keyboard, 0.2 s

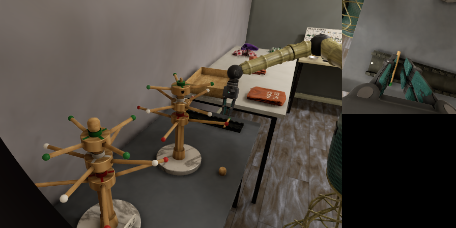R 337 654 1259, -13 95 -28, -89 0 45, 20. Camera 756, 1 47 88, 100 -2 0

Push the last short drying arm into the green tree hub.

> d11 f22 w14
